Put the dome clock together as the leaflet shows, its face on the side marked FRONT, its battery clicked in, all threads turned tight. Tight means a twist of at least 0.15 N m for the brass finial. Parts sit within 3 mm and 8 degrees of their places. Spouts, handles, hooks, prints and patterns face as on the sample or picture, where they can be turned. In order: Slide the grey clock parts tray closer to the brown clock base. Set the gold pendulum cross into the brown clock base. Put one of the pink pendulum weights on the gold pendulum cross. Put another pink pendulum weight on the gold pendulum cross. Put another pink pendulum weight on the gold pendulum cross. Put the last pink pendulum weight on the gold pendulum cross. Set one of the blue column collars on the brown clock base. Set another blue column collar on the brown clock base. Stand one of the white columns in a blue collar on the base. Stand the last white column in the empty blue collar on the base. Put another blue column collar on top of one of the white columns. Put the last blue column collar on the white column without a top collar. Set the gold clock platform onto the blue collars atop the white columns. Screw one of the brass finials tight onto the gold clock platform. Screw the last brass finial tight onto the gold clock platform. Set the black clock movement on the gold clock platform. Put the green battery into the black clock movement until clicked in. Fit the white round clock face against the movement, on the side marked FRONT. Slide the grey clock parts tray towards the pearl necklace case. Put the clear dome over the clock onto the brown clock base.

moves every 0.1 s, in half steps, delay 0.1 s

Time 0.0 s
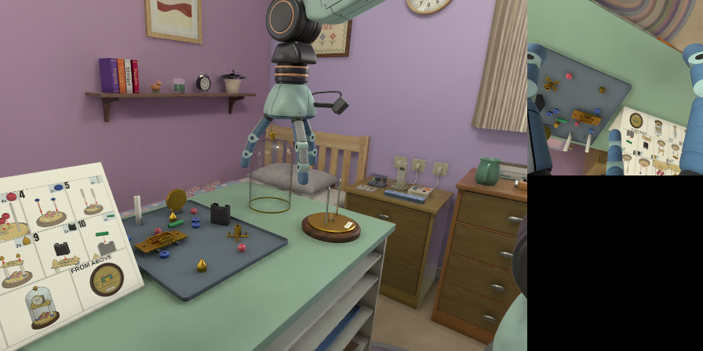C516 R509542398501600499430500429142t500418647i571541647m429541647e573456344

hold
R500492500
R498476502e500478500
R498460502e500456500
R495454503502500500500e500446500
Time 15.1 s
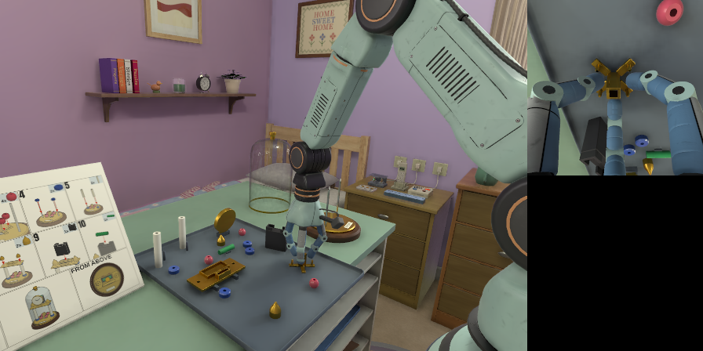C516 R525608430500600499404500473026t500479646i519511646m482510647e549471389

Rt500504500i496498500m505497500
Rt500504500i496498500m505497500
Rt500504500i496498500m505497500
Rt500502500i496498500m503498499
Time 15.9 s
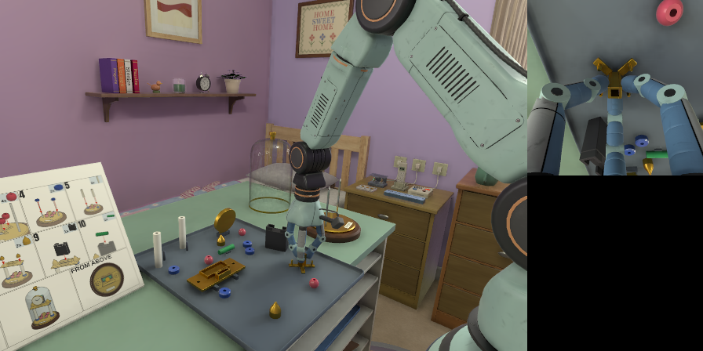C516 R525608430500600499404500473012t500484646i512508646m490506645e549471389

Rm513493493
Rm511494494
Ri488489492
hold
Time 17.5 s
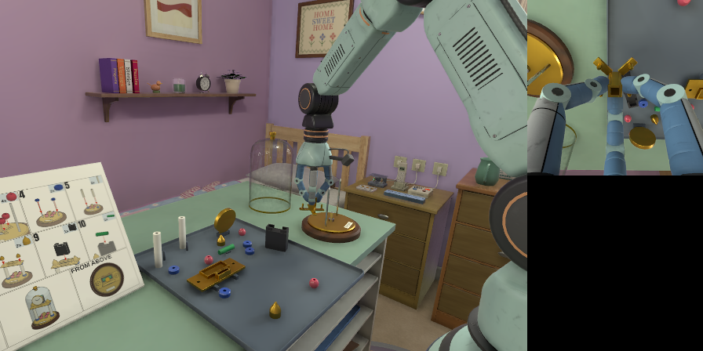C516 R534574451502600498407501464010t500485646i512507646m492505645e561463386

R550466586501492496500
R550466586500494498500
R550468586500494498500
R549478581500494498500
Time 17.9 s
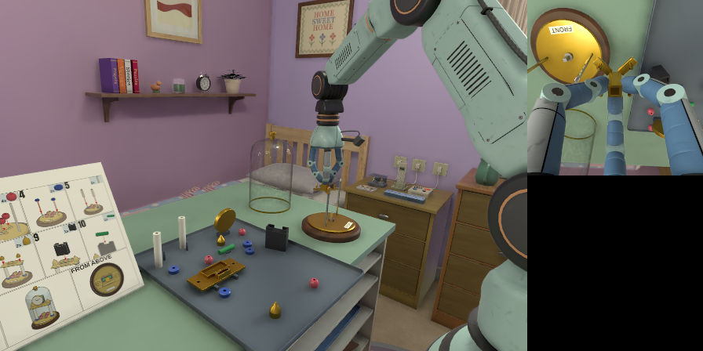C516 R543567468504600498409502460010t500485646i512507646m492505645e563468393

R545494579500494498500t500513493i488486491m508495496
R536528563500494498500
R527560548500494498500
R516578532500494498500
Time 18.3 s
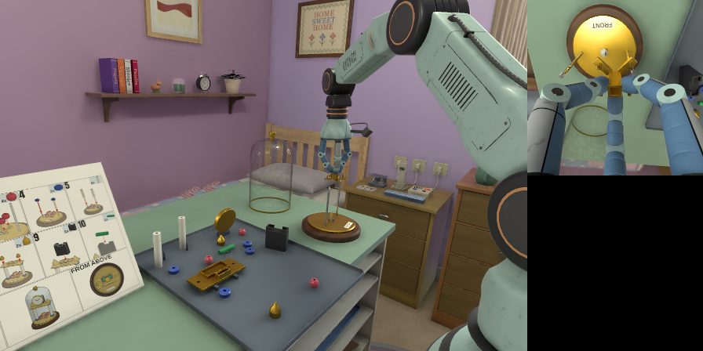C516 R553567484505600497411503455010t500485646i513507646m492505645e567478404

R507582518500494498500
R503566507500496498500
R500544502500496498500
R500522500t501511494i490487492m504497498
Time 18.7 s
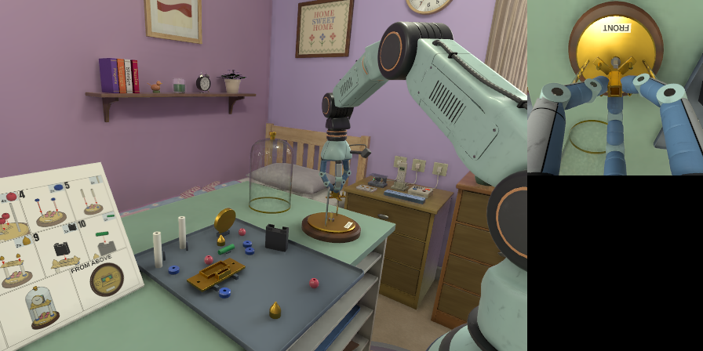C516 R556584489507600497413504451010t500485646i513507646m492505645e566489411

Rt501509495i492489494m501498499
Rt501510495
hold
R500502500
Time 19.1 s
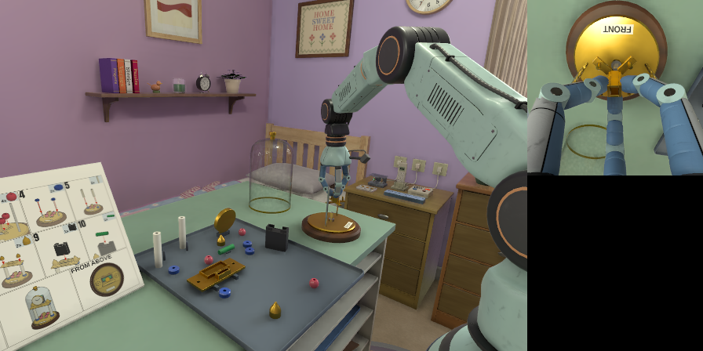C516 R556586489507600497413504451011t500484646i513507646m491505646e566489411

R496514499500504500500
R494528501500508500500
R493534503500508500500
R496532501
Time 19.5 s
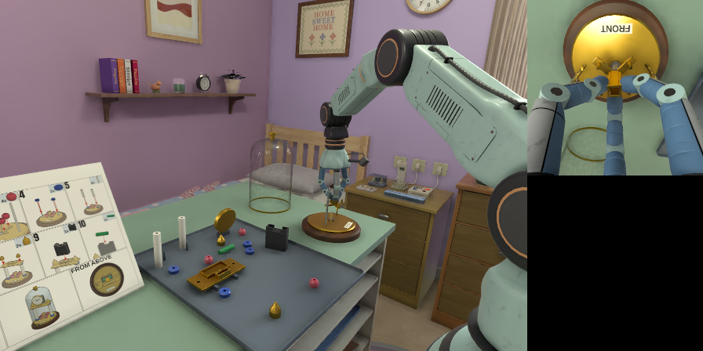C516 R555589489507600497412505453011t500484646i513507646m491505645e566491412

R498530500500502498500
R500524500
R500512500
hold
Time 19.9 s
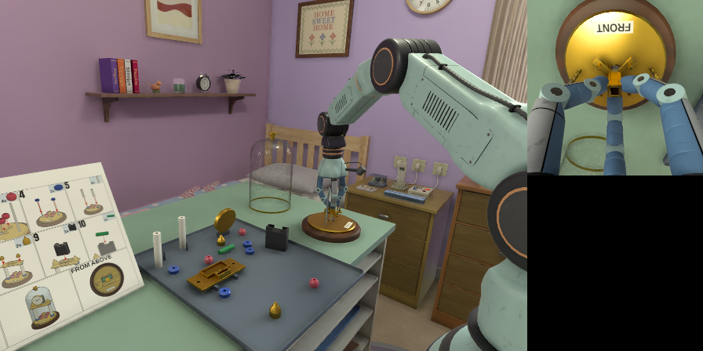C516 R554595489508600497411505455011t500484646i513507646m491505645e565494414

hold
hold
R502512500
R502524500t501509496i493493495m502499499
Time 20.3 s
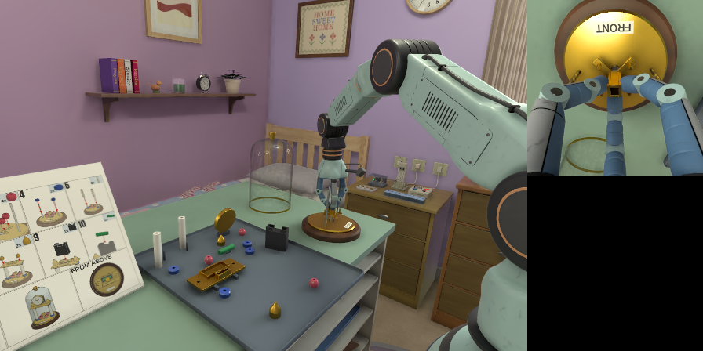C516 R554596489508600497411505455011t500484646i513507646m491505645e565494414

R500520500t500503499i498497499m501500500
Rt500499500i501500500m499500500
Rt500496500i503501500m497501500
Rt500495500i504502500m495502500
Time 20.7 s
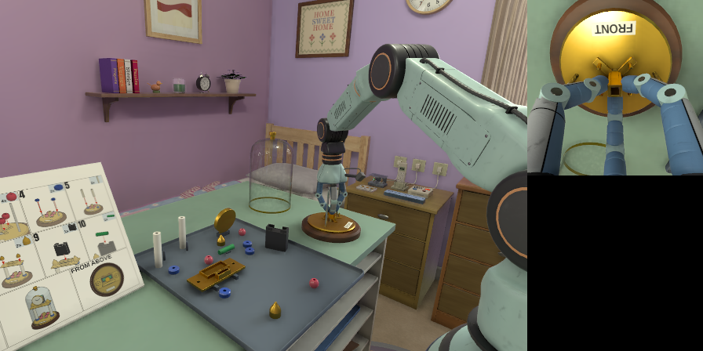C516 R554600489508600497411505455013t500483646i514508646m490505646e565496415

Rt500494500i505503500m492505501
Rt500497500i504502500
hold
Rm497502500
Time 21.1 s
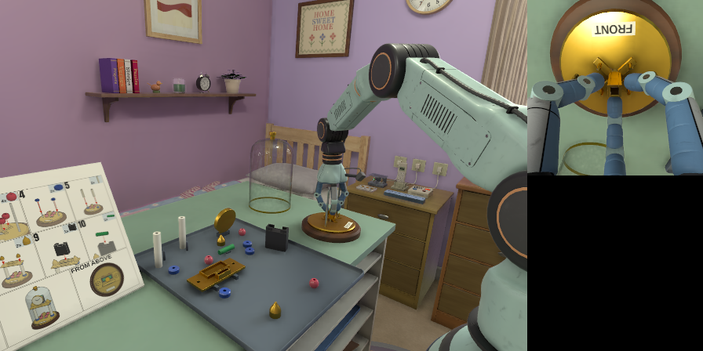C516 R555599489508600497411505455025t500478646i518510646m484509646e565496415

hold
hold
hold
R500484502
R498462502t500497500i503502500m497502500
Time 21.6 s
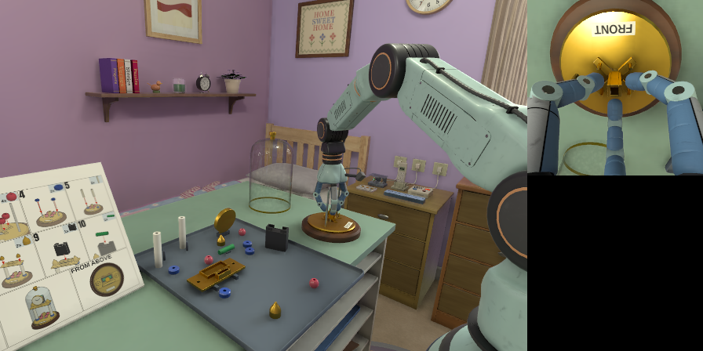C516 R555599489508600497411505455028t500478646i519511646m481511646e565496415

R498436500
R500418498
R499408494500504500500
R495414485500508498500
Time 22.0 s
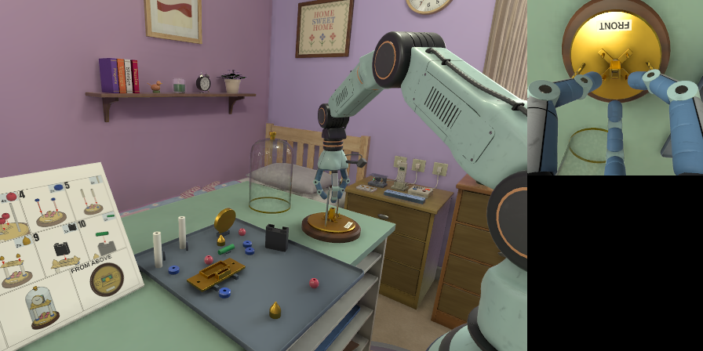C516 R554587489508600497411505455034t500475646i522512646m478512646e565490412

R484436460501510496500
R473462433501512496500
R467490414501514496500
R463510402501516494500
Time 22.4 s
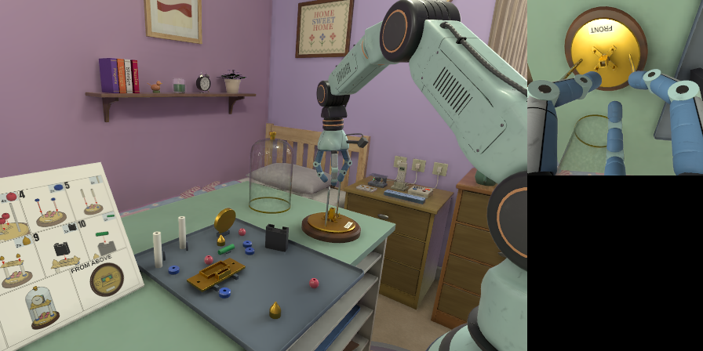C516 R550572478510599497407508463035t500475646i522512646m478513646e563475400

R461520402501518494500
R461524402501518494500
R463524401501516494500
R463524401501516496500
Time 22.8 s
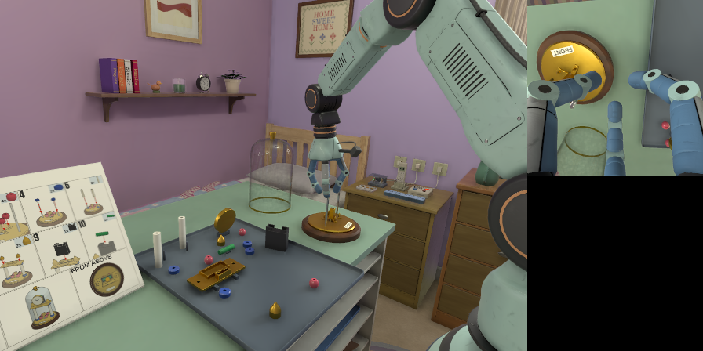C516 R543576459514599498404513475035t500475646i522512646m478513646e560467391

R463524402501516496500
R461526402501516494500
R463526404501516494500
R463530402501516496500
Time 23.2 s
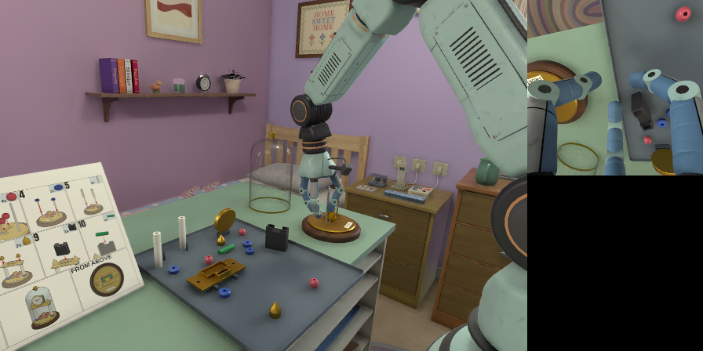C516 R533582435518598498402518488035t500475646i522512646m478513646e554461378

R468540406503516496500
R473554413503518496500
R484566429501516494500
R492572449501514496500
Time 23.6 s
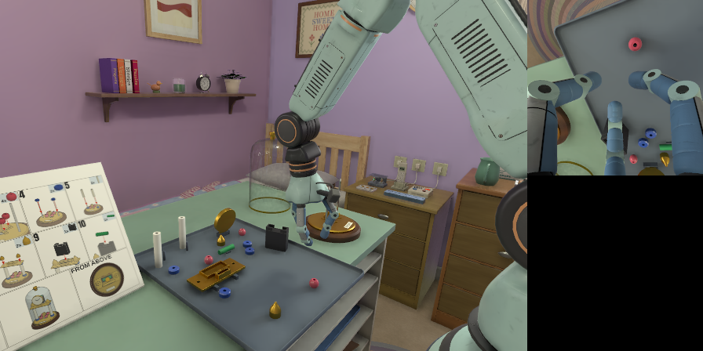C516 R528590417521598498402521499035t500475646i522512646m478513646e549461375

R498562469502510498500
R501544484502508498500
R501522494
hold
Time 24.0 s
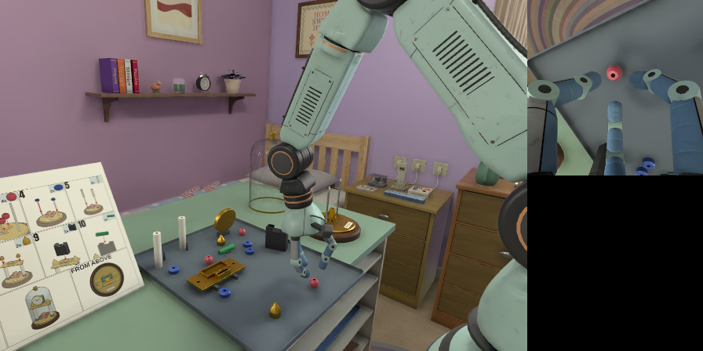C516 R527604409524597498403524508035t500475646i522512646m478513646e542467378

hold
hold
R505516503498500500500
R509532506
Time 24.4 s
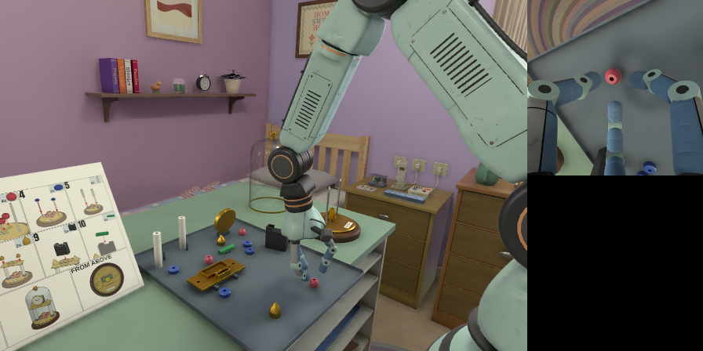C516 R527605409524597498403524508035t500475646i522512646m478513646e541468379

R509538504
R508532502
R504520499
hold
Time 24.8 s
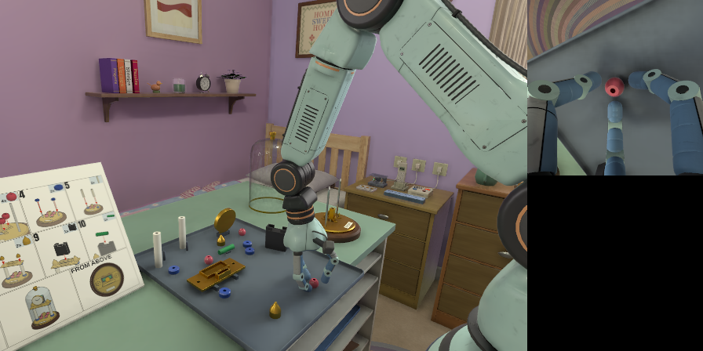C516 R529612409524597497403524508035t500475646i522512646m478513646e539471382

Ri500500501
Rt500504501i497498501m503498501
Rt500504500
Rt500505500i496498500m504498500
Rt500505500i495498500m505498500
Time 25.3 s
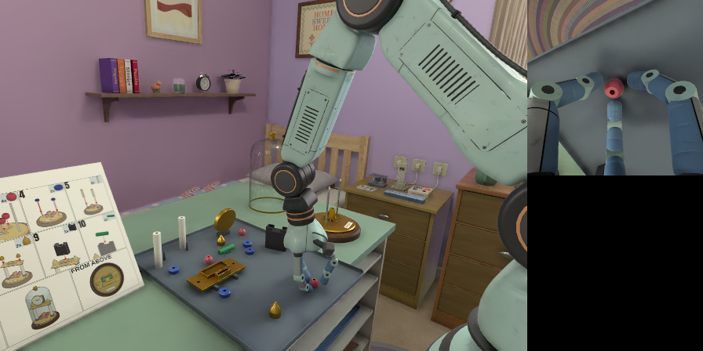C516 R529612409524597497403524508030t500477647i520511647m480511647e539472383

Rt500505500i495498500m505498500
Rt500505500i495498500m504498500
Rt500505500i495498500m505498500
Rt500501499i499499499m501499499
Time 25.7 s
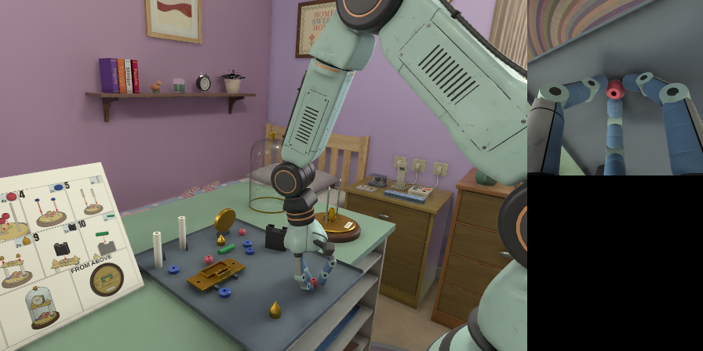C516 R529612409524597497403524508019t500483647i515509647m484509647e539472383

Rt500504498i495497497m506497497
Rt500507496i491495495m509495495
Rt500509496i489494494m511494494
hold
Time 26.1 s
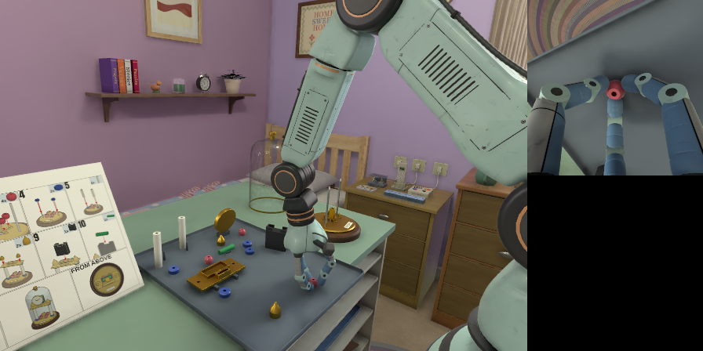C516 R529612409524597497403524508016t500484646i514508646m486508646e539472383

hold
R500482500
R501464504500502500500
R506446520500506500500
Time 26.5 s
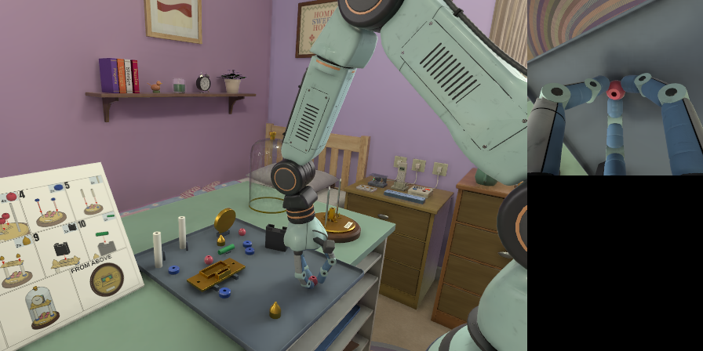C516 R529609409524597497403524508016t500485646i514508646m486508646e540471382

R512438541500512500500
R519444567500516502500
R523456588500516502500
R526468599498518500500
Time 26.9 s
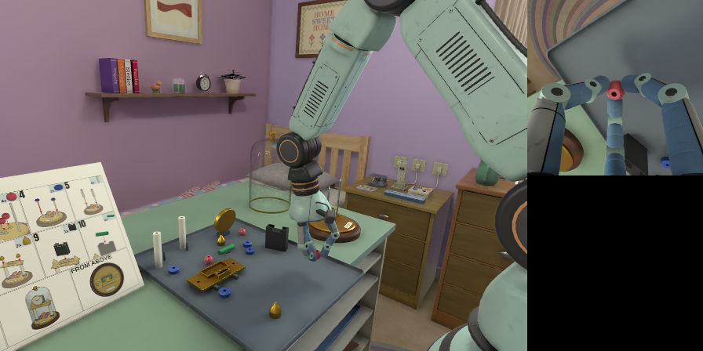C516 R532597420522597495404523517016t500485646i514508646m486508646e547466380

R526474601500518500500
R525468597500516500500
R525460595500516498500
R526454593502518498500
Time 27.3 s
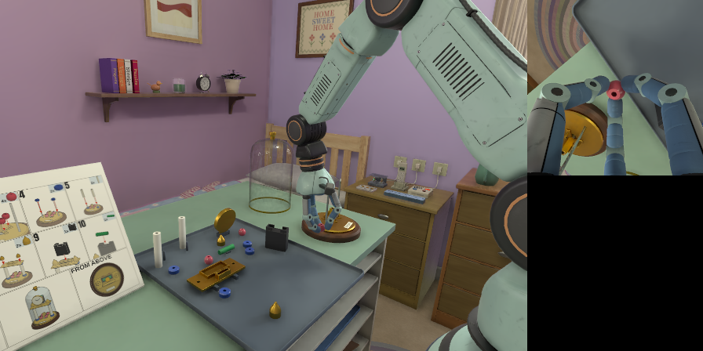C516 R538590442521597491407523530016t500485646i514508646m486508646e552469389

R524448591502518500500
R521440584500516500500
R522436582500516500500
R522436582500518500500
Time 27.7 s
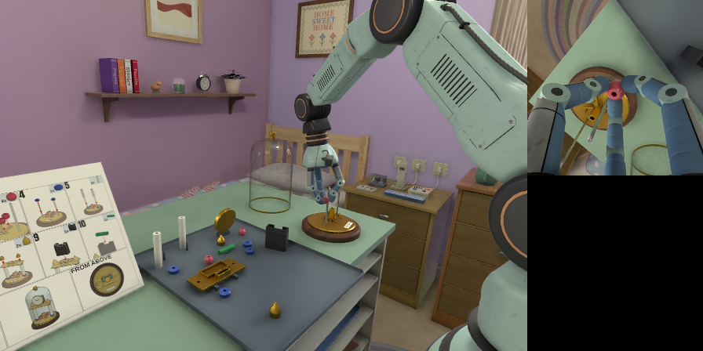C516 R543578462520597488412523542016t500485646i514508646m486508646e557474396

R520440580500516498500
R519462577500514498500
R518494571500514500500
R515536558500514500500
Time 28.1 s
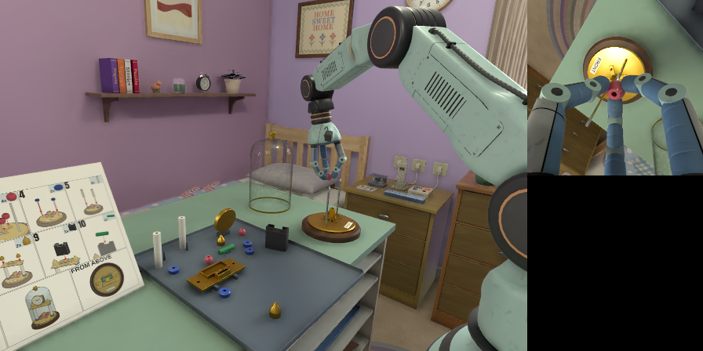C516 R548568480519597485419524553016t500485646i514508646m486508646e560487408

R510570543500514498500
R505586526500514498500
R503588515500514500500
R501570506502510500500
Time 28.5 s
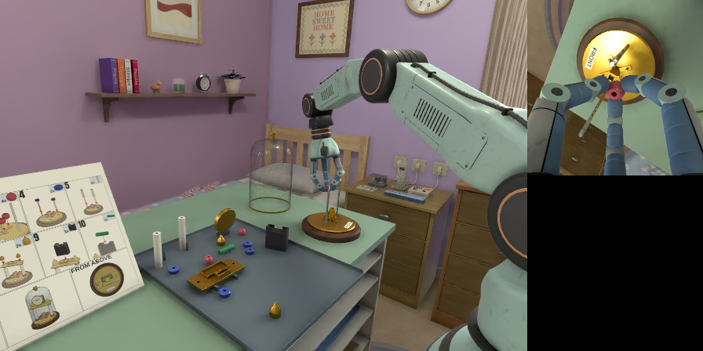C516 R549583487518597482424525560016t500485646i514508646m486508646e560499415

R502546502502508500500
R500522500
R500508500
hold
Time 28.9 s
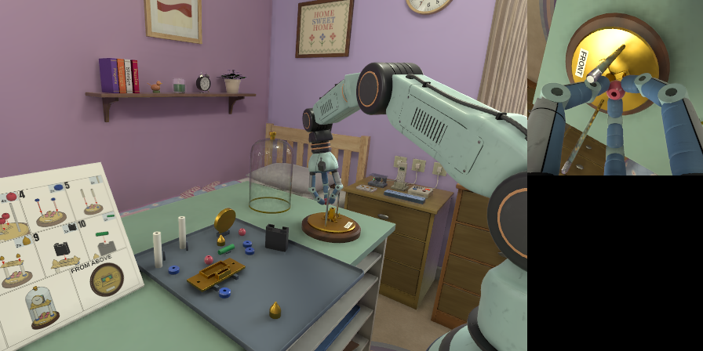C516 R550591487517597482427525564016t500485646i514508646m486508646e560505418

hold
R498510502
R496524501
R496532499
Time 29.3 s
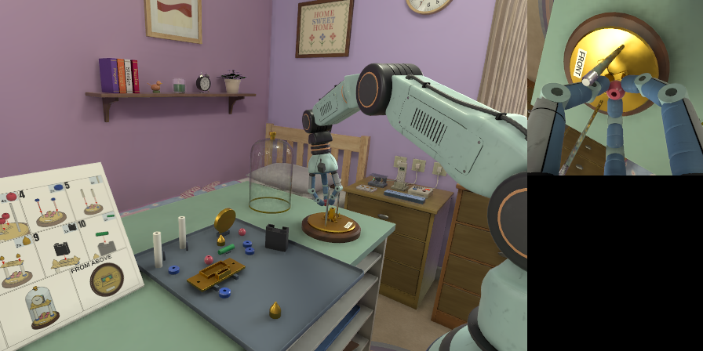C516 R549593487517597482427524564016t500485646i514508646m486508646e560505418

R498532500
R500528502
R500522500
R500512500
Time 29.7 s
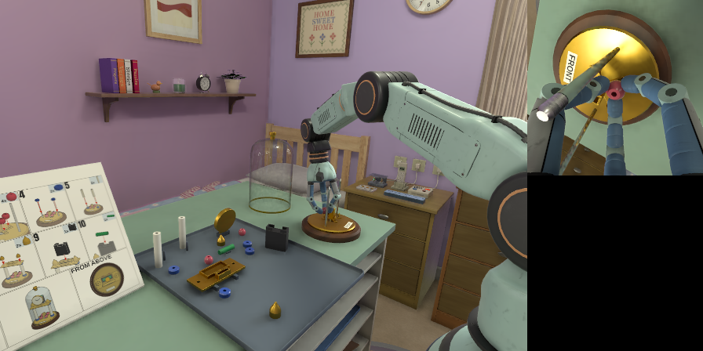C516 R549600487517597482427524564016t500485646i514508646m486508646e560509419

hold
R500500500
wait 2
R500504500
R500506500t500506497i492496496m508495496
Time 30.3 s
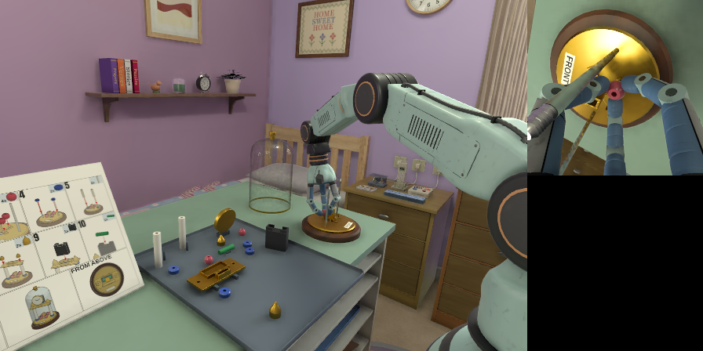C516 R549601487517597482427524564016t500485646i514508646m486508646e559509419

R500504500t500502499i497499499m503498499
Rt500499500i501501500m499501500
Rt500497500i503502500m497502500
Rt500496500
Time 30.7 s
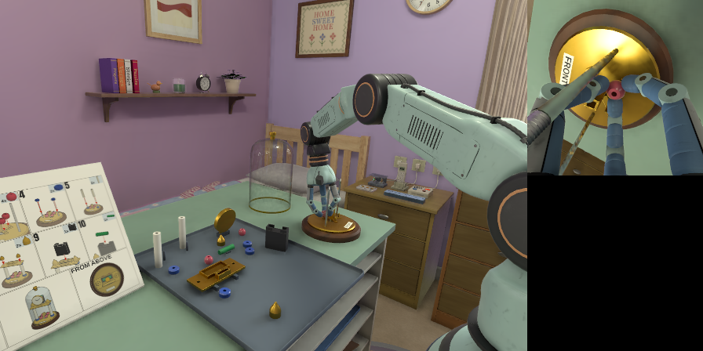C516 R549602487517597482427524564018t500484646i515509646m485509647e559510419

Rt500497500i502501500
Rt500498500i502501500
Rt500499500m499501500
Rt500499500
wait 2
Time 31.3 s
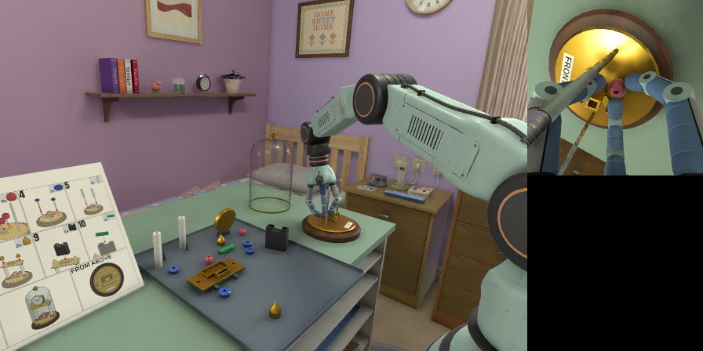C516 R549602487517597482427524564026t500479646i518511646m482511646e559510419

R497486504
R495466505t500496500i504502500m496502500
R497440504
R500422500
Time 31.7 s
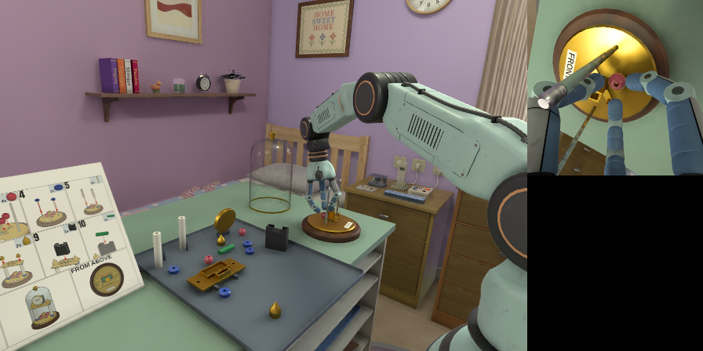C516 R548597488517597482427524564029t500477646i520511646m480512646e559509419

R500412498
R497416495500502500500
R482434488502508498500
R462458478507512497500
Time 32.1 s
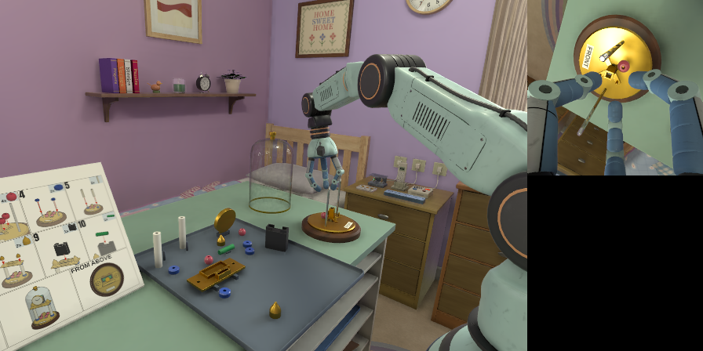C516 R547577487516597483429524566034t500475646i522513646m478513646e559499415

R437484467509518496500
R419500457509522496500
R412514451511522496500
R412520451511522496500
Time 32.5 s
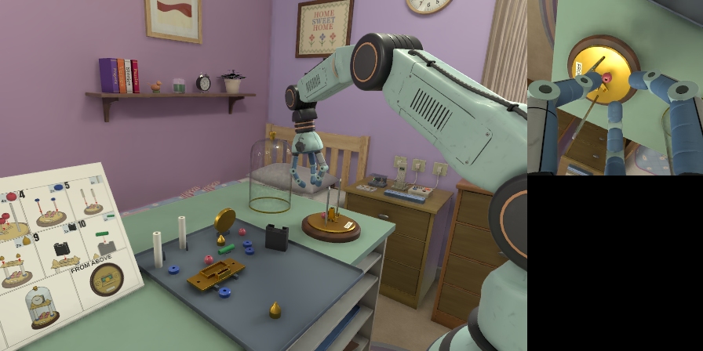C516 R533576480518598487439521576034t500475646i522513646m478513646e554493410

R410524449511524496500
R412526449511524498500
R415526448513524499500
R415526446513524499500
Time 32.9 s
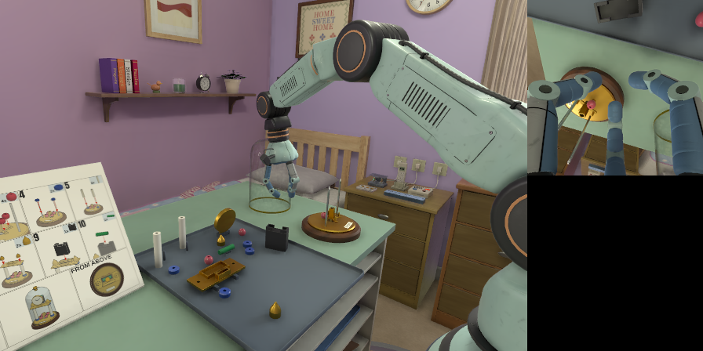C516 R512582467519598494456514589034t500475646i522513646m478513646e542489401

R416526442513524499500
R416526440513524499500
R420524441510522500500
R421526439510522500500
